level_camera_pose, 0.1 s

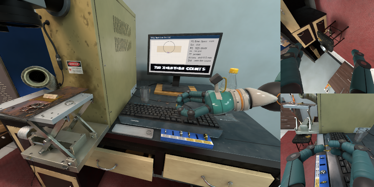R 121 178 319, -89 30 35, 32 -12 94, 11, tips 0 -15 130, 12 11 129, -12 15 131. L -258 442 -285, -40 57 72, -26 68 -68, 126, tips 0 75 145, 12 -74 147, -12 -74 147. Base. Head -34 23. Camera 1055, 0 39 92, 100 0 0
R530545330411530535532488594011t500500500i500500500m500500500 L436611179460557572474568432126t500500500i500500500m500500500 B500500500 E500500

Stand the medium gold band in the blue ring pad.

R541550325409533526520479596000t500503497m500494497
